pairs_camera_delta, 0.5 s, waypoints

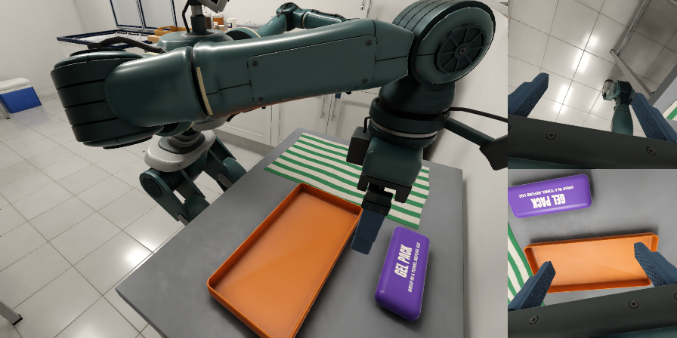R 158 59 336, 2 81 59, -50 52 -70, 105. L 336 -308 963, 2 81 59, -39 55 -74, 110. Base. Camera 431, -2 -81 -59

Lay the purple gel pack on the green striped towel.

R: position x=+41 y=+24 z=+17 rotation rx=+0.6 ry=+25.2 rz=+18.6 grip=-14 | L: position x=+0 y=+0 z=+0 | base forward=+0 left=+0 turn_left=+0.0
